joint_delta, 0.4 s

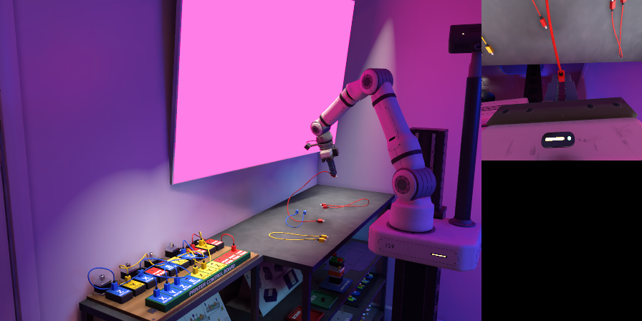R joints 118 24 103 -22 59 -26, -237 -405 249, -24 22 -95, -96 -20 20, 11. Torso joints 557. Base. Camera 1651 300 654, -83 -53 -18, -54 84 0

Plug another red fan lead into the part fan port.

R507375543577429502489 B500500500
